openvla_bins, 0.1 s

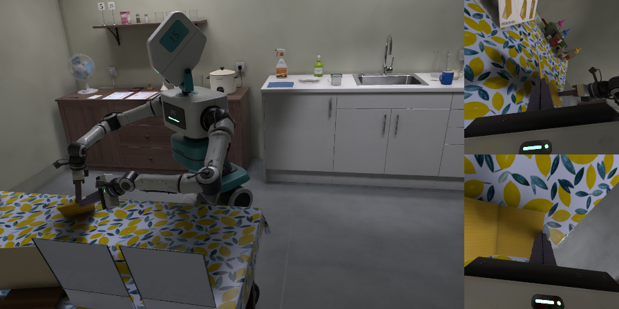R -724 205 1706, -16 88 45, -42 -47 78, 0. L -591 193 1439, -83 37 42, -30 -93 23, 1. Base. Camera 825, -6 -92 -38

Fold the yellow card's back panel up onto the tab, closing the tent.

128 128 128 128 128 128 45 128 128 128 128 128 128 0 128 128 128
